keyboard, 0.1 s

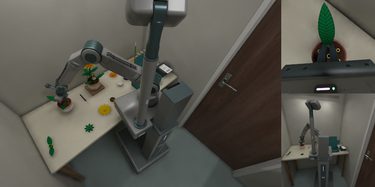R -535 925 598, -39 92 3, 7 0 100, 7. Base. Camera 1019, 6 79 61, 100 -8 0

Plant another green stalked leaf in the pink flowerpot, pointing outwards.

> f1 z11
